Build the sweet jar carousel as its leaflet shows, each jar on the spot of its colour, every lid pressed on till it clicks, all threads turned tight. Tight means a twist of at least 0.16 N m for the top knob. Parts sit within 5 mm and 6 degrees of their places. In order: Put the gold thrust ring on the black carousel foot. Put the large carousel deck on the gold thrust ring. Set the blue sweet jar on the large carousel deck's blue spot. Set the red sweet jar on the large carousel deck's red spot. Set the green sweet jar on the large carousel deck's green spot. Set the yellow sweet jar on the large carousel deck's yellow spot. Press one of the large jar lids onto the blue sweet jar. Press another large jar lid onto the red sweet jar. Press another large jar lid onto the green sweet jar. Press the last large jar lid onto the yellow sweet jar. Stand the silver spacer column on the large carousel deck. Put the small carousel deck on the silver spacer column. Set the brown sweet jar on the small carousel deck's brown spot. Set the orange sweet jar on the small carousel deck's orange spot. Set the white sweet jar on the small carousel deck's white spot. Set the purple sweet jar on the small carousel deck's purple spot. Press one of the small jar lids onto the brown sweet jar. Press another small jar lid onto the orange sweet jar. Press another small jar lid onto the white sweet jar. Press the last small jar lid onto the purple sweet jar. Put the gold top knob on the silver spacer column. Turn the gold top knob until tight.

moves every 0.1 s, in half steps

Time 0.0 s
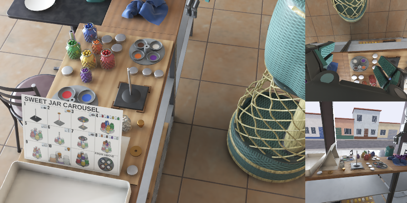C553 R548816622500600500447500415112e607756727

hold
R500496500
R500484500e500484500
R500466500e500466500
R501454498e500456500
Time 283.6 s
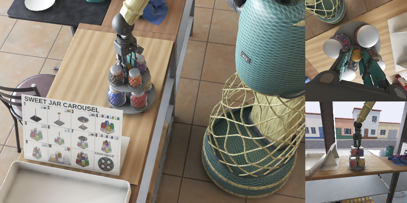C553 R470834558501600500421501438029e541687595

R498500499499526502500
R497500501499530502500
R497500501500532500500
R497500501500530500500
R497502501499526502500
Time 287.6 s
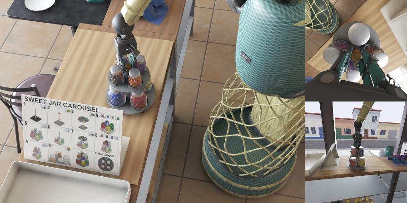C553 R470834557500600500406500465029e545687588

R497502501499502502505
R500502500500500500500
hold
R500494500
R500482500
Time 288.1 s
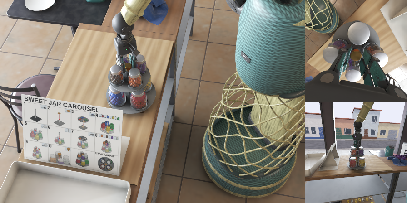C553 R470834558500600500406500465034e545687588

R500476500
R502476501
R502484501
hold
hold
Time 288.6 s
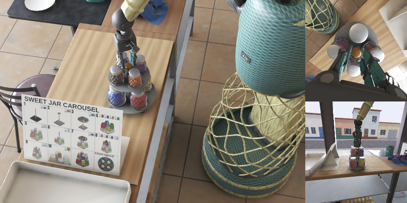C553 R470829558500600500406500465034e548686589

R501500498500500500479
hold
hold
R500500500
R500500500500496500500
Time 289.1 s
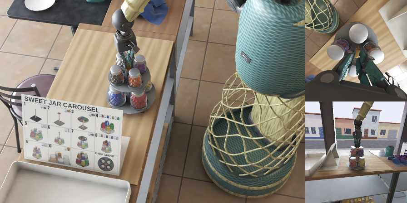C553 R470829558500600500406500465013e548686589

R500500500500470500500
R500500500500440500500e473498554
R499500502500414500500
R500500500500398500500e454502587
R501498498499392502500
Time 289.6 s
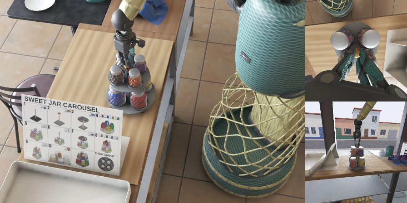C553 R470829558500600500451500413013e540686603

R501500498499392502500
R500500500500390500500e448520591
R500500500502390501500
R500500500500390500500e447532589
R503500499500390500500e443540592
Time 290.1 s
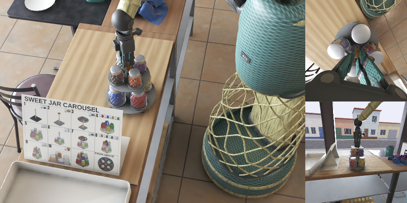C553 R470829557500600500550500414013e527691627

R500498500499390502500
R500500500499390502500
R503500499500392500500e448552574
R503500499502392501500
R500502500500390500500
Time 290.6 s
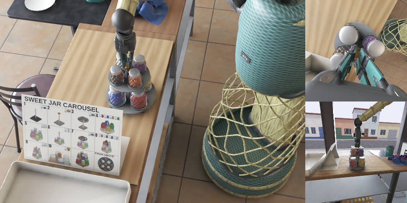C553 R470829558500600500600500499013e513704648

R500500500500390500500e456560560
R500500500499390502500
R500500500499392502500
R501500498500406500500e467548537
R501502498500426500500
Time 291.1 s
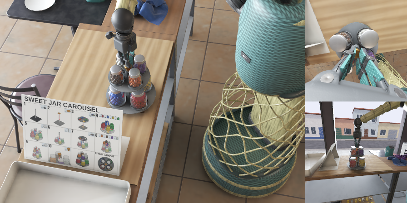C553 R470829558500600500559500581013e503719661

R500508500500458500500
R502514501500486500500
R503516499500498500500
R503518499500504500500
R501516498500528500500
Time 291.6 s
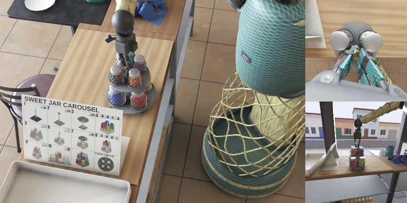C553 R470832558500600500551500586013e500722662

R501516498500556500500e508482479
R501516498501578498500
R501516498499594497500
R501516496500602500500e529454453
R501516498500602500500
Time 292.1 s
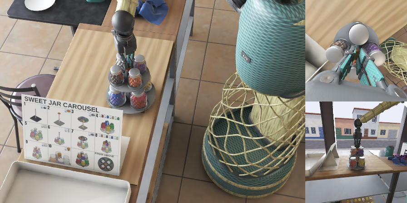C553 R470832558500600500597500525013e506712654

R501516498501602498500
R501516498501604498500
R500516500501604498500e538454435
R502518501500602500500e535460436
R502518501498602499500e540460430
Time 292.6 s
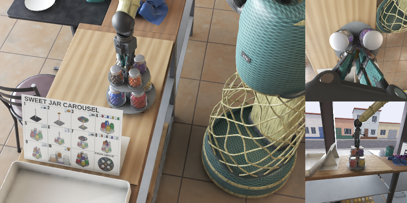C553 R470832557499600500578501437013e517699639

R502518501499604497500e543462422
R502518501501604498500e542468420
R502518501501602498500e540472419
R502518501498602499500e540476417
R503518499498604499500e539480414
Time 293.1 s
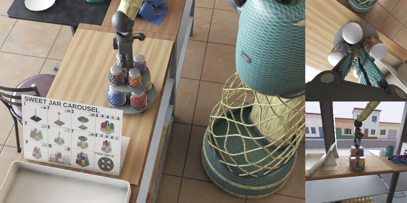C553 R469831558499600500495500400013e530690619

R503518497499604497500
R505518498499600497500
R503518497498588499500
R504518495498572499500
R501518496500542500500
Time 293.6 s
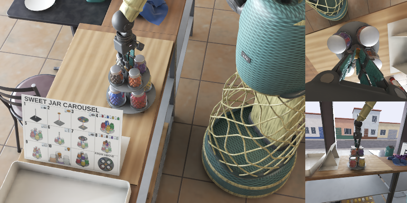C553 R470831558500600500427500432013e540686600

R501518496500516500500
hold
hold
R501504496
R501492496500500500521e502496511
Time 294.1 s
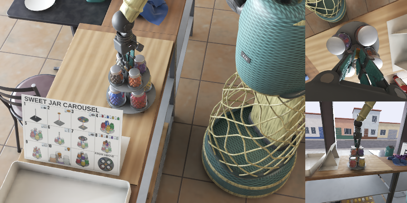C553 R470831558500600500425500434013e542686598

R501490498e502496511
Re502496505
hold
hold
R501510498
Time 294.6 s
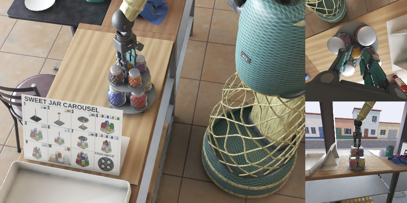C553 R470830557500600500425500434034e542686599

R500518500
R500520500
R500516500
R500510500
hold
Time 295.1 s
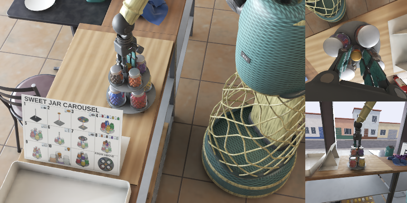C553 R470834558500600500425500434034e539687598

hold
R501500498500500500487
hold
hold
hold
R500500500500502500500
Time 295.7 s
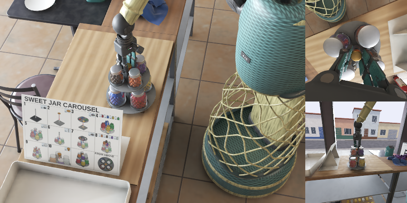C553 R470835558500600500425500434029e539687598

R500500500500510500500
R500500500500516500500
R500500500499524502500
R498500499499530502500
R497500501500530500500
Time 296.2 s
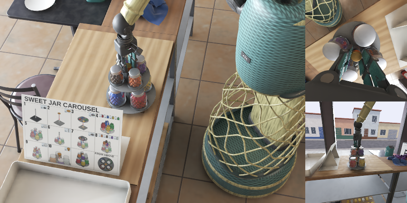C553 R470834557500600500414500449029e541687594

R497500501500530500500
R497500501500528500500
R497502501500524500500
hold
R497502501501506503500
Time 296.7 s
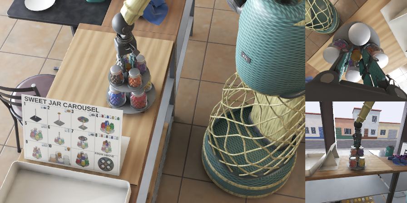C553 R470834557501600499406500465029e543687590

hold
hold
R497502501500502500510
R497502501500502500504
R500502500502494501500
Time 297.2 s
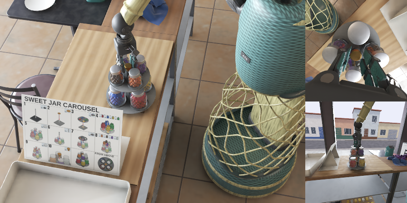C553 R469834558500600500406500465033e544687589

R503500499501482503500
R501500498499470502500
R500500500500462500500
R499500502500460500500e479500537
R500500500500466500500
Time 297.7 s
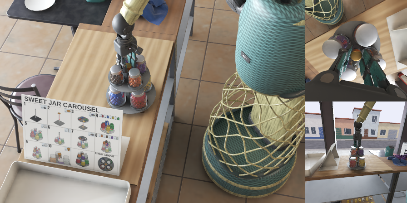C553 R469835558500600500421500439033e541687595

R501498498500476500500
hold
hold
R502500501
hold
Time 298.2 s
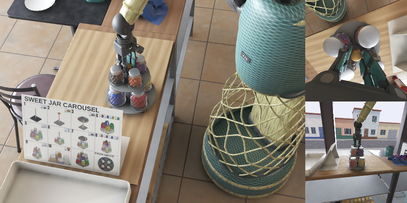C553 R470834558500600500426500433033e539687598

hold
R500500500500500500487
hold
hold
hold
hold
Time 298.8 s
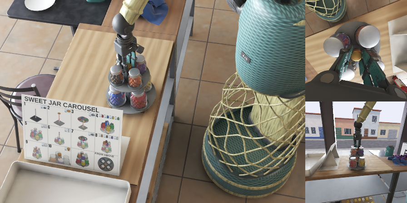C553 R470834558500600500426500433029e539687598

R500500500500504500500
R500500500500510500500
R500500500500514500500
R500500500500518500500
R498500499499516502500
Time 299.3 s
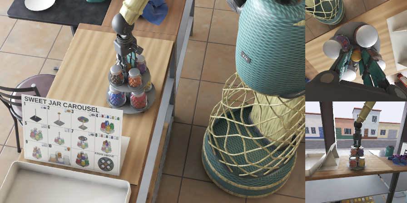C553 R470834557501600500419500441029e540687596

R498500499499512502500
hold
R497500501502504501500
hold
hold
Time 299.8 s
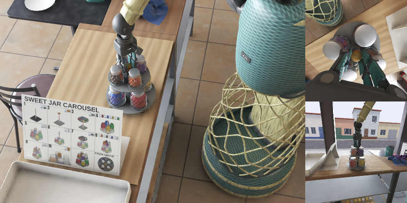C553 R470834557500600500417500444029e541687595

R497500501500502500510
R497500501500502500504
hold
hold
R503500499
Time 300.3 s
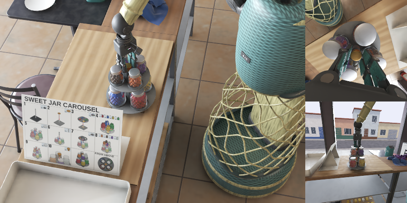C553 R469834558500600500417500445033e541687595

hold
hold
hold
hold
R500476500
R503452499500500500508
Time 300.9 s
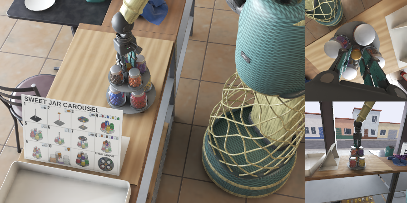C553 R469831558500600500417500445034e542686595

R509432499e542476525
R519426496500500500535e550474526
R536424490e569470522
R554424487500500500540e581468518
R561426485500500500527e583472519
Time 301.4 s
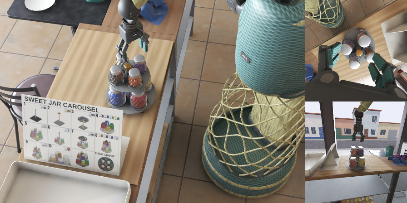C553 R479811556499600500417499445097e559679601

R554436487500500500526e573478517
R538458491e546486513
R521476495e498492549
R512486496e463498584
R506492500e465502570
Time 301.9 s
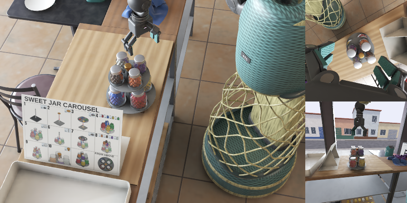C553 R486802554499600500417499445112e566675612

R504494501e480502535
hold
hold
hold
hold
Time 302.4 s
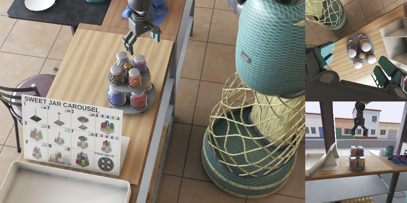C553 R487802554500600500417500445112e564675616

hold
hold
hold
R503500499
hold
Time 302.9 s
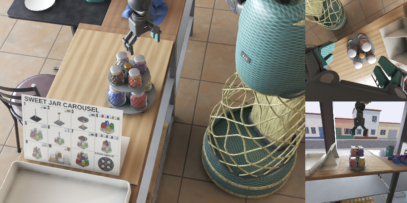C553 R487802554500600500417500445112e564675616

R501500498
hold
hold
hold
hold
